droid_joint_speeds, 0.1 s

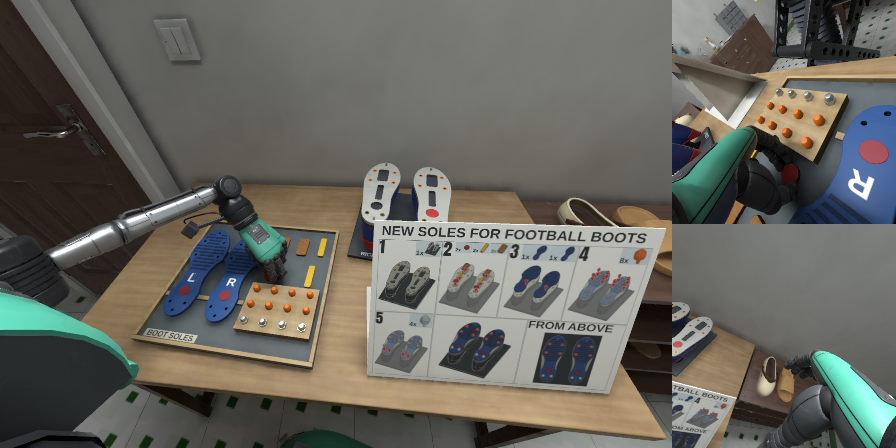R joints -2 128 36 88 117 -77 21, 480 -335 551, 0 0 -100, 100 0 0, 96, tips 15 -12 123, 21 106 124, 4 106 125, -13 107 122, -28 104 102. L joints 41 62 -49 83 105 -83 -101, 415 329 23, 0 2 -100, 32 95 2, 21, tips 15 -30 124, 24 -66 125, 6 -65 125, -10 -40 63, -21 -39 57. Torso joints 259. Base. Head 20 39. Camera 127 29 555, 66 27 -71, 34 -94 -4

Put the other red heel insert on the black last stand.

[0.00, -0.01, 0.00, 0.00, 0.00, 0.00, 0.00, 0.00, 0.000, 0.000, 0.000, 0.000, 0.000, 0.000, 0.000, 0.000, 0.000, 0.000, 0.000, 0.000, 0.000, 0.000, 0.000, 0.01, 0.02, 0.01, 0.04, 0.00, -0.02, 0.04, 0.95, 0.000, 0.000, 0.000, 0.000, 0.000, 0.000, 0.000, 0.000, 0.000, 0.000, 0.000, -0.014, -0.002, -0.001, -0.011, 0.000, 0.000, 0.000, 0.00, 0.00, 0.00]
